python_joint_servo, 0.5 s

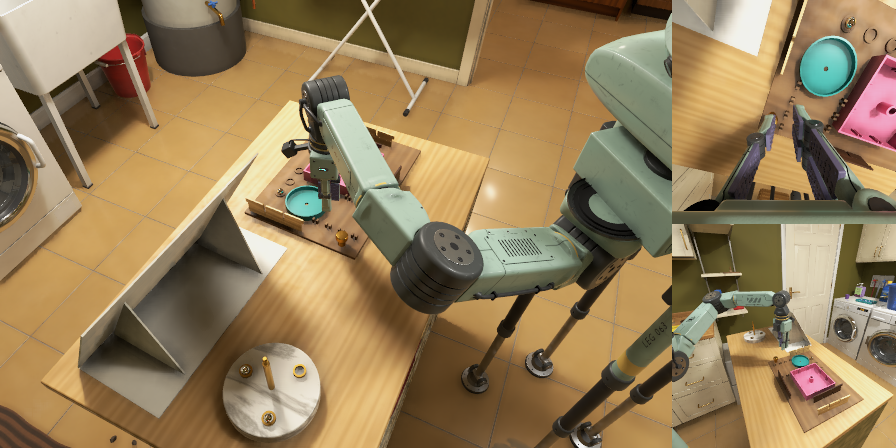R joints -14 112 83 100 66 93 -63, 600 -307 123, -1 1 -100, -42 -91 0, 22. Torso joints 598. Base. Camera 792 363 861, -19 -62 -76, -96 29 0
arm.servo_j([-0.252, 1.959, 1.442, 1.751, 1.159, 1.625, -1.102])
arm.gripper.move(0.022)
torso.move(0.598)
base.move(0.000, 0.000, 0.000)

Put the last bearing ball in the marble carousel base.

arm.servo_j([0.095, 1.897, 1.590, 1.305, 1.248, 1.637, -0.976])
